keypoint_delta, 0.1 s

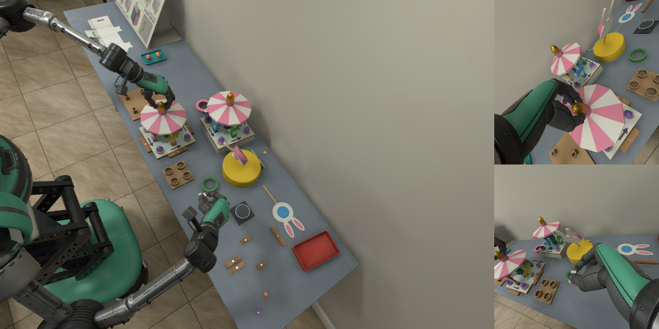R -28 763 318, -44 60 66, 84 1 55, 0, tips 15 39 124, 16 55 125, 6 45 62, -10 42 56, -22 42 51. L -211 761 656, -1 100 1, -98 -1 -18, 19, tips 16 -31 124, 24 -65 125, 6 -65 124, -10 -40 59, -21 -40 54. Base. Camera 950, 11 86 49, 99 -13 0

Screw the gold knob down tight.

R500500500t502511496i501490496r500500500l500500500 L500501502516501510487501486t500481494i499509498m500509497r500499498l500500499 B500500500
